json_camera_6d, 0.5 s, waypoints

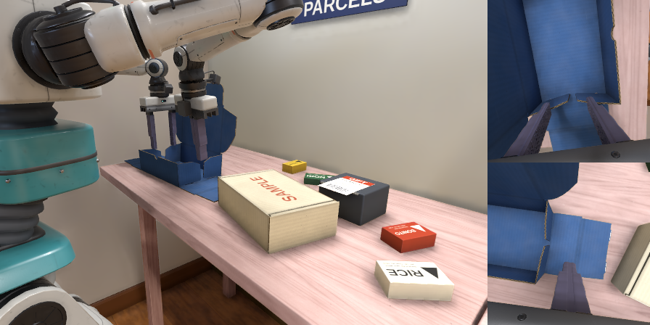R -116 -21 839, 7 91 40, 70 25 -68, 0. L -287 -68 1080, 1 96 28, -72 20 -67, 66. Base. Camera 1110, 1 -96 -27
{"right": {"position": [-0.116, -0.021, 0.839], "rotation": [0.715, -0.323, 0.620, 0.696, 0.246, -0.675], "gripper": 0.000}, "left": {"position": [-0.287, -0.068, 1.080], "rotation": [0.696, 0.191, -0.692, -0.718, 0.201, -0.667], "gripper": 0.066}, "base": [0.000, 0.000, 0.000]}

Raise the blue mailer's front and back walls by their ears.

{"right": {"position": [-0.019, 0.043, 0.813], "rotation": [0.714, -0.194, 0.673, 0.700, 0.199, -0.686], "gripper": 0.000}, "left": {"position": [-0.287, -0.055, 1.085], "rotation": [0.698, 0.193, -0.690, -0.717, 0.180, -0.674], "gripper": 0.066}, "base": [0.000, 0.000, 0.000]}
